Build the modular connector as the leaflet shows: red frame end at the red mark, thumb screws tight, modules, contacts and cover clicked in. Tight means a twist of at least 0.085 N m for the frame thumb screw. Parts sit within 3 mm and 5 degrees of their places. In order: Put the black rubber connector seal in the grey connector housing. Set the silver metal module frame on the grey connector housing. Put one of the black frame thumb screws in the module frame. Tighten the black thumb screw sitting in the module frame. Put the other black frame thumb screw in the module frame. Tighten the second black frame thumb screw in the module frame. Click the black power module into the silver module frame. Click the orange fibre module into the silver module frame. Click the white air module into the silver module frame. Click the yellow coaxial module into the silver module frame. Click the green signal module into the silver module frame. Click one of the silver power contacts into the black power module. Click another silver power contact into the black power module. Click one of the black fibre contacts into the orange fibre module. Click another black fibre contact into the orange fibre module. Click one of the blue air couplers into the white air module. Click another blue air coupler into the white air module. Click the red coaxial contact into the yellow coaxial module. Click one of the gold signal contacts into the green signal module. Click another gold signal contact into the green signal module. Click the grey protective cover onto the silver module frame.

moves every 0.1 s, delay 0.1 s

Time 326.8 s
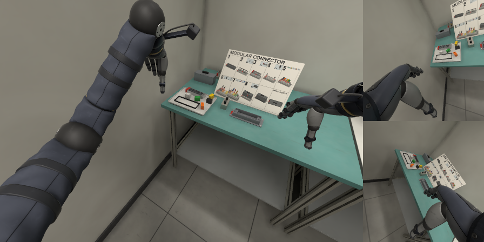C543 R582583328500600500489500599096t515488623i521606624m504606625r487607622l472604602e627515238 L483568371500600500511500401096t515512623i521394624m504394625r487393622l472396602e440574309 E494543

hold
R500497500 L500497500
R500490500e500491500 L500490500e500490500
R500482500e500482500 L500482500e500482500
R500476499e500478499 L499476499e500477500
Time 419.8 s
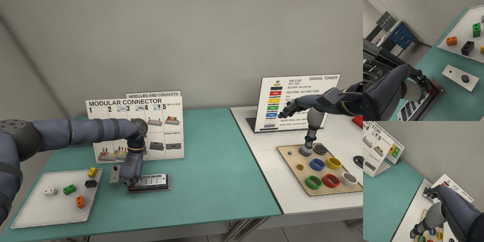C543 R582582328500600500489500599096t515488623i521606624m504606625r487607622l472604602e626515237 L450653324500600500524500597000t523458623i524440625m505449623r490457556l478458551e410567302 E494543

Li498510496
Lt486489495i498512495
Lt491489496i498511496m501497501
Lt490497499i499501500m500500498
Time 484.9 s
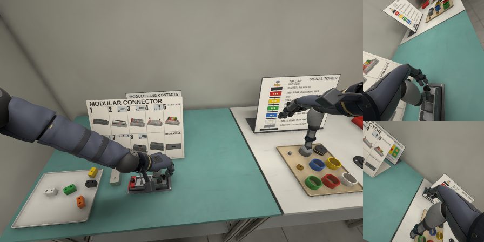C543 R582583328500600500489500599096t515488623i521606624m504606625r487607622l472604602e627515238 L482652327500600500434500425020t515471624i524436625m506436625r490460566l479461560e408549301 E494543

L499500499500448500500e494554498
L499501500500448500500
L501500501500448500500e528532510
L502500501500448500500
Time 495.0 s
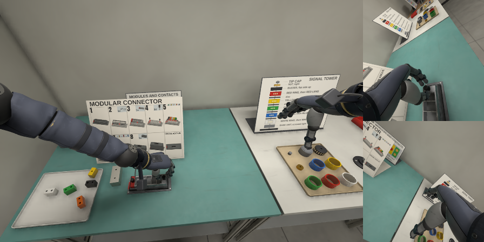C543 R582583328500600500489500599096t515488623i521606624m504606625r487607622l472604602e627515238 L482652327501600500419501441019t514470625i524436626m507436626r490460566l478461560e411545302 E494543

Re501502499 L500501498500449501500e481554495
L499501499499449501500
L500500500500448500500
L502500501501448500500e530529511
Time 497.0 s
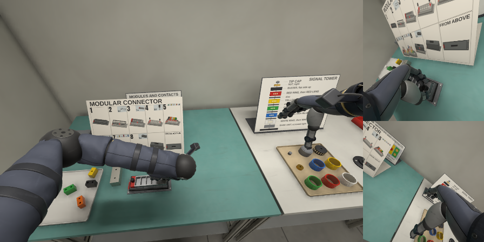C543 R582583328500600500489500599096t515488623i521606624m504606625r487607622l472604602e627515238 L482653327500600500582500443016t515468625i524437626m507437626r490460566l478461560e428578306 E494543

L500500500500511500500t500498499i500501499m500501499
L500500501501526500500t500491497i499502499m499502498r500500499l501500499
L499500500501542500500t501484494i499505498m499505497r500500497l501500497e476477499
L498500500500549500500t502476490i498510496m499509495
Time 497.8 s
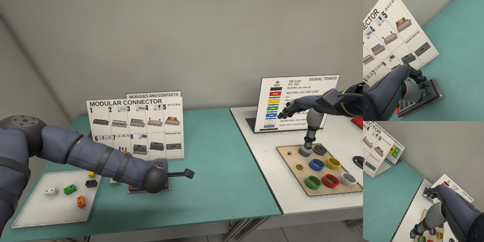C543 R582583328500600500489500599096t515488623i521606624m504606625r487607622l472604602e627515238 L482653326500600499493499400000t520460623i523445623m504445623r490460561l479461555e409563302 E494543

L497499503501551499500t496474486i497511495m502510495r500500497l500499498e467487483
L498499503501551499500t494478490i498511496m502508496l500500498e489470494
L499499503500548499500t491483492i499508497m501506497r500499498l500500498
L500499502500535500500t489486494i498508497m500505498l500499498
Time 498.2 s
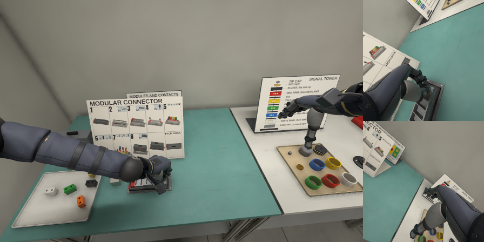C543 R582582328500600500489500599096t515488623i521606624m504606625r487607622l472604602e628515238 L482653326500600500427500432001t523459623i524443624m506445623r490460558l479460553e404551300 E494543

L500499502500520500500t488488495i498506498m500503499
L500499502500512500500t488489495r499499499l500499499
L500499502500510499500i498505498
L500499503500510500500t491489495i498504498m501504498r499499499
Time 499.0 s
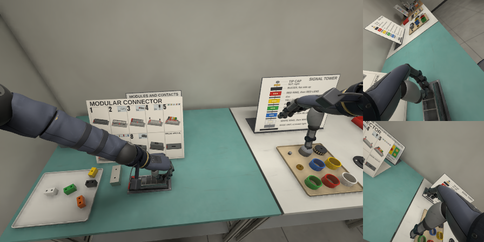C543 R582582328500600500489500599096t515488623i521606624m504606625r487607622l472604602e627515238 L481653326500600500404500472004t515462623i524445624m506441624r490457556l478458551e413542303 E494543

L500499504500518500500e504501502
L501499504500533500500t498480491i498505498e510505505
L502499504500545500500e509516506
L502499503500550500500e507527506
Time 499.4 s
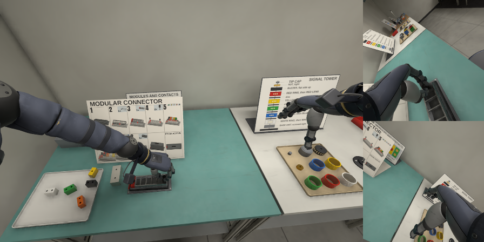C543 R582583328500600500489500599096t515488623i521606624m504606625r487607622l472604602e627515238 L482653326501600500400501509004t514462623i524446623m507441624r490457556l478458551e415546304 E494543

L502498503501551500500e507536506
Re500499499 L501499503501551500500t500480491e515537507
L502499502500551501500e524534507
L502499502500551501500e528534506
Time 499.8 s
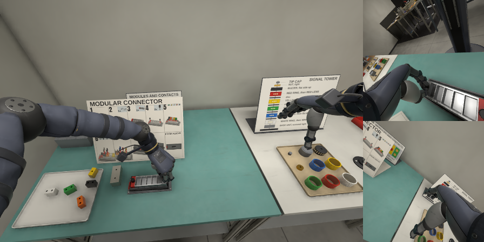C543 R582583328500600500489500599096t515488623i521606624m504606625r487607622l472604602e627515238 L481653327501600500433500575004t514461623i523445624m507440625r490457556l478458551e421561307 E494543

L502499501500551501500e532525505
L502499501501551500500t501480491m498514493
L502499500500549500500
L502499500500543501500t502479492i499506498m498515493
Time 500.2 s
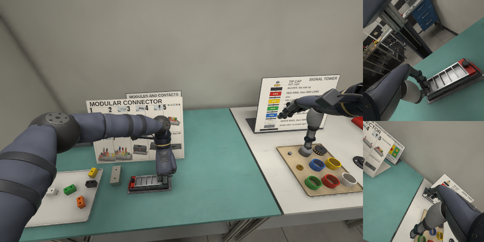C543 R582583328500600500489500599096t515488623i521606624m504606625r487607622l472604602e627515238 L481653327501600500502500600004t513461623i523445623m507440625r490457556l478458551e435567309 E494543

L502499499500533501500t503478491
L501499499500518500500i498507497m499516492
Lt501479491i498507497m500515493
Lt501481492i499506498m501513494
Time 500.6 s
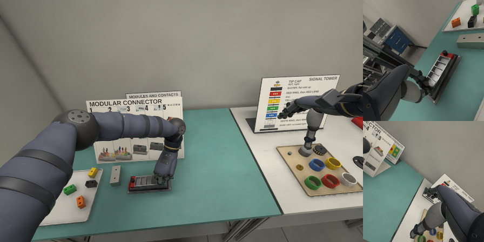C543 R582583328500600500489500599096t515488623i521606624m504606625r487607622l472604602e627515238 L481653327500600500540500592003t515461623i523445624m504442624r490457556l478458551e440567310 E494543

L501499499t500482493
Lt500483493i499505498m501511495
Lt499485494i498504498m500510495e506489501
Lt499486495m500509496e512482502
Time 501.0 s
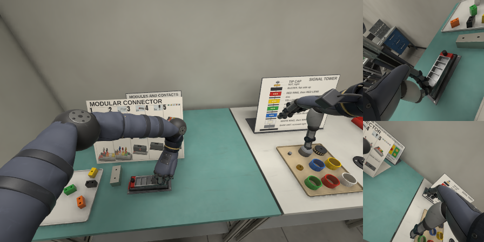C543 R582583328500600500489500599096t515488623i521606624m504606625r487607622l472604602e627515238 L482653327500600500540500592004t515462624i524445624m506441625r490457556l478458551e442565310 E494543

Lt499486495i499503499e513481501
Lt500489496m500508496e511484500
L500499500500499500500t500495499i500501500m500503499
L500499500500498500500t500501500i500499500m500499500
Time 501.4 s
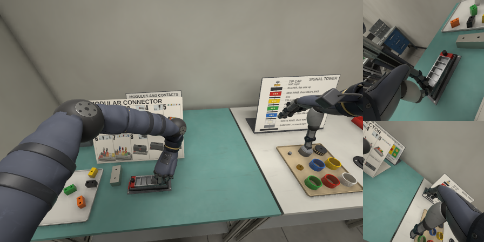C543 R582583328500600500489500599096t515488623i521606624m504606625r487607622l472604602e627515238 L482653327500600500540500592005t515462624i523445624m506441625r490457556l478458551e446559310 E494543

L500499499500495500500t500502500i500498500m500498500e494503500
L500500499500490500500t500503500i500497500m500497500e488509500
L500500500500475500500t500503500i500497500m500497500e476514499
L499500500501459500500i500497500m500498500
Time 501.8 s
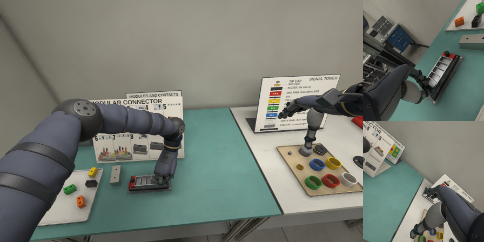C543 R582583328500600500489500599096t515488623i521606624m504606625r487607622l472604602e627515238 L482653327500600500528500596011t515466624i524442624m506438625r490457556l478458551e440562310 E494543

L498500500500451500500
L499500500500450500500
L500500500500449499500t500502500i500499500r500501502l500501501
L499499500500449499500i500498501r500502506l500502505
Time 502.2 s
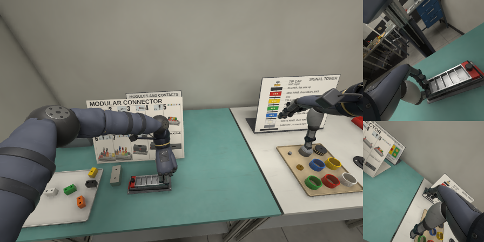C543 R582583328500600500489500599096t515488623i521606624m504606625r487607622l472604602e627515237 L482653327499600500458500591014t515467624i524439624m506437625r490457556l478459551e423562307 E494543

L499499499500449499500t500502500
L499500499500449500500r500501504
L500500499500448500500t500501500r500501503l501501502
L500500499501450499500i500499500m500499500r500501503l501501502
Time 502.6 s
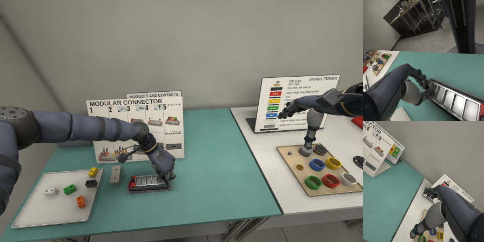C543 R582583328500600500489500599096t515488623i521606624m504606625r487607622l472604602e627515238 L482653327499600500407499537017t515469624i524437625m506437625r490459562l478461556e408557302 E494543

L500499499501466499500r500500502l501500502
L499499500500483499500r500500502l500500502
L500500500500492500500
L500501500500494500500l500500501
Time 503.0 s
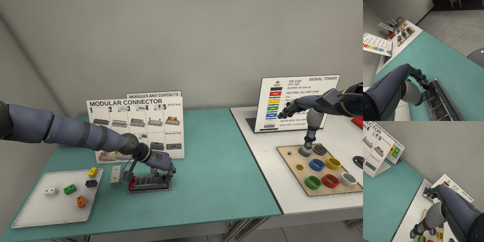C543 R582583328500600500489500599096t515488623i521606624m504606625r487607622l472604602e627515238 L481653327500600500400500494019t515470624i524436625m506436625r490460565l479461558e407550301 E494543

L500500500501494500500r500500501
L500499499501493500500
L500500499500493500500l500500501
L500500500500494500500
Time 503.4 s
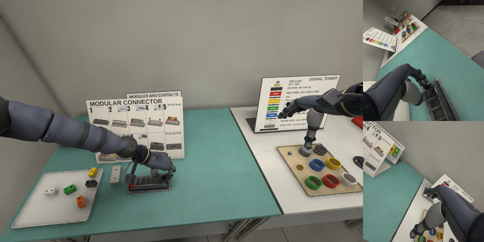C543 R582583328500600500489500599096t515488623i521606624m504606625r487607622l472604602e627515238 L482653327500600500401500484019t515470624i524436625m506436625r490460566l479461559e409547301 E494543

L500500500500494500500
L500500500500493500500
L500500500500493500500
L500499500500494500500
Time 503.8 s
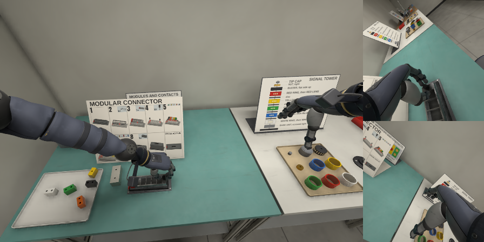C543 R582583328500600500489500599096t515488623i521606624m504606625r487607622l472604602e627515238 L481653327500600500403500475019t515470624i524436625m506436625r490460566l478461560e411544302 E494543

L500500499500494500500
L501499500500494499500
L500500500500493500500e501497500
L500500500500483501500e497500499
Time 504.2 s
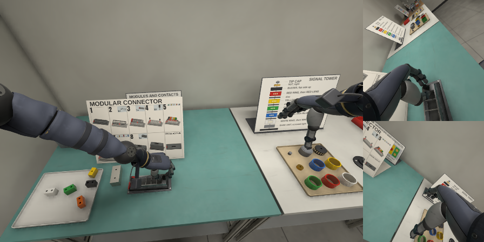C543 R582583328500600500489500599096t515488623i521606624m504606625r487607622l472604602e627515238 L482652327501600500406501466019t515470624i524436625m506436625r490460566l478461560e412542302 E494543

L499501500500465501500
L498502499499451501500e485523497
L499501498499448500500e477546494
L499500499500449500500e485555495
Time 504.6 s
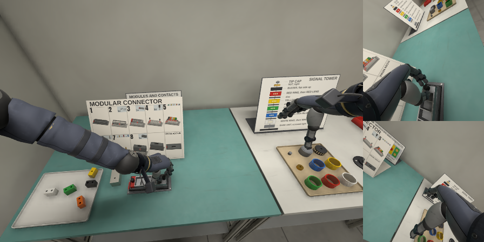C543 R582583328500600500489500599096t515488623i521606624m504606625r487607622l472604602e627515238 L482653327501600500436501423019t515470624i524436625m506436625r490460566l478461560e406552301 E494543

L498501499500449501500
L500500500500448500500e524534509
L503500500500448500500
L503499501501448500500e535528510
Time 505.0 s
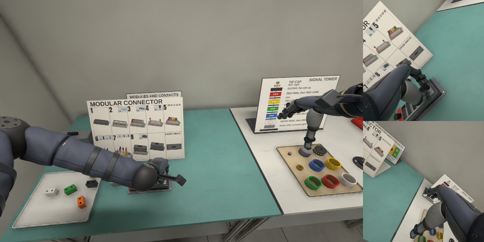C543 R582583328500600500489500599096t515488623i521606624m504606625r487607622l472604602e627515238 L481653326500600499506499400019t515470624i524436625m506436625r490460566l478461560e413569303 E494543

L502499501501448500500
L501500501501453500500e531525504
L501500501500461500500e527516503
L501500501501472500500
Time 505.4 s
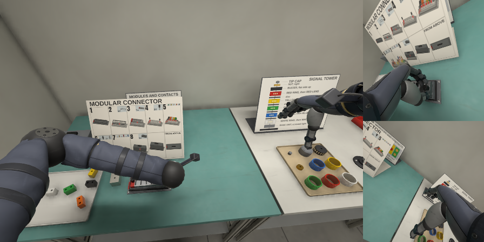C543 R582583328500600500489500599096t515488623i521606624m504606625r487607622l472604602e627515238 L482653326500600500570499428019t515470624i524436625m506436625r490460566l478461560e425578305 E494543

L501500501501484500500e512503502
hold
L500499500500498500500
hold
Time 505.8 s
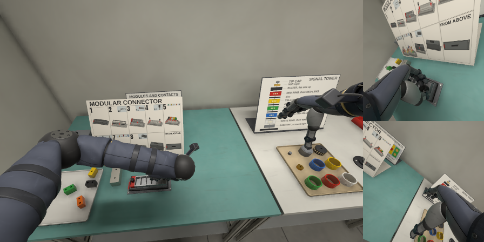C543 R582583328500600500489500599096t515488623i521606624m504606625r487607622l472604602e627515238 L482653327500600500583500444019t515470624i524436625m506436625r490460566l478461560e428579306 E494543

L500500500
hold
L500500500500501500500t500496500i500504500m500504500
L500500500500502500500
L500500500500504500500t500496500i500505500m500504500
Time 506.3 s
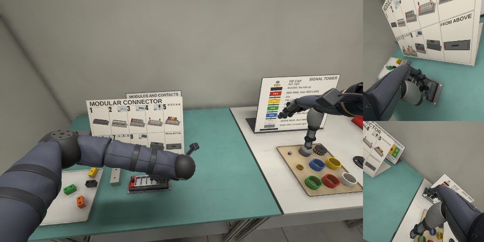C543 R582583328500600500489500599096t515488623i521606624m504606625r487607622l472604602e627515238 L482653326500600500583500444015t515468624i524438625m506438625r490460566l478461560e428579306 E494543

L500500500500507500500t500501500i500502500
L499500500500518500500t501490497i499504498m500504498r500500499l501499499
L499500500500535500500t503477491i498510496m500510495r500500497l501500497
L499500500500546500500t505464482i497517493m499516492l501500497e473475498
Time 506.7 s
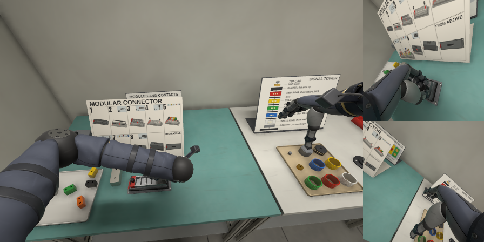C543 R582583328500600500489500599096t515488623i521606624m504606625r487607622l472604602e627515238 L482653326500600500569500428007t515465624i523443624m506442624r490460566l479461559e423576305 E494543

L498499501501550500500t505462479i497517492m499516491r500500497
L498499501501551500500t503464480r500500497l501500497e465472492
L498499501500552500500t502467482i498516493m500514492r500500497e467470490
L498499502500552500500t500470485i499515494m500513494r500500497l500500498e463478485
